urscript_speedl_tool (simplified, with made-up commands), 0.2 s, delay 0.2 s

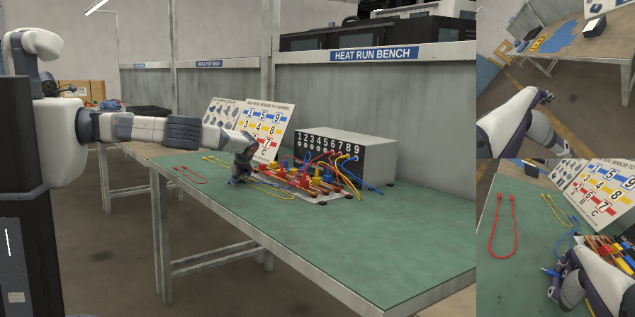R -18 437 1375, -24 97 4, 16 0 99, 0, tips 18 35 106, 18 57 107, 7 43 68, -10 40 61, -21 40 54. L -797 249 1705, 0 100 0, 3 0 -100, 96, tips 15 12 123, 21 -106 124, 4 -106 125, -13 -107 122, -28 -104 102. Base. Camera 1252, 0 23 97, 100 0 0

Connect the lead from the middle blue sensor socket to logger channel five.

right: speedl(in_tool([0.038, -0.004, -0.175, 0.18, -0.09, 0.32]), a=5)
right: rq_move(255)
right: set_thumb([0.000, 0.000, 0.000])
right: set_index([0.000, 0.000, 0.000])
right: set_middle([0.000, 0.000, -0.014])
right: set_ring([0.002, 0.005, -0.008])
right: set_little([-0.003, 0.006, -0.004])
left: speedl(in_tool([0.000, 0.000, 0.000, 0.00, 0.00, 0.00]), a=5)
left: rq_move(0)
left: set_thumb([0.000, 0.000, 0.000])
left: set_index([0.000, 0.000, 0.000])
left: set_middle([0.000, 0.000, 0.000])
left: set_ring([0.000, 0.000, 0.000])
left: set_little([0.000, 0.000, 0.000])
set_base([0.000, 0.000, 0.00])
